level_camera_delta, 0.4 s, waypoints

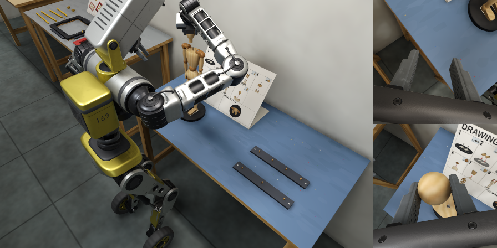R 11 535 1080, 2 78 63, 100 0 -3, 40. L -232 754 1246, 58 82 -4, -7 0 -100, 45. Base. Camera 979, -1 72 70, 100 1 0

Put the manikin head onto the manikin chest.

R502501495499501500490 L500500500499500500500 B499500500
